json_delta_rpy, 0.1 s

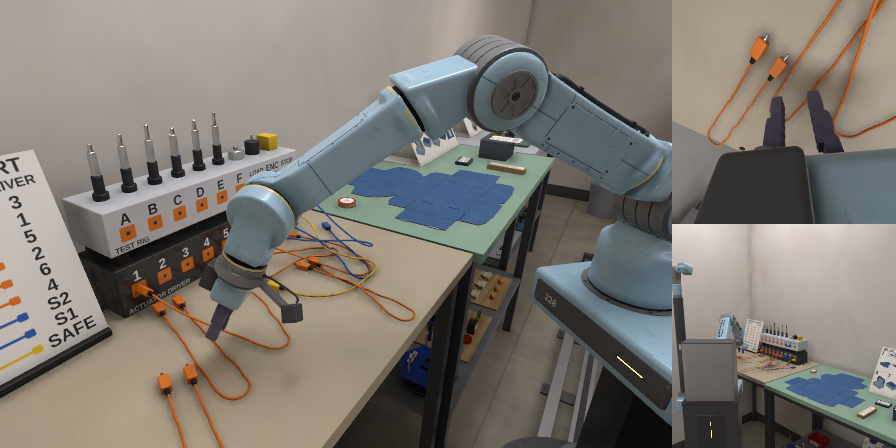R 788 5 935, 43 4 -90, -31 -93 -19, 24. Base. Camera 733 525 1325, -20 -89 -41, -98 22 1

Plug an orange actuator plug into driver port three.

{"arm": {"position": {"x": -8.5, "y": 14.3, "z": -0.3}, "rotation": {"roll": -1.7, "pitch": 2.1, "yaw": 2.6}}}
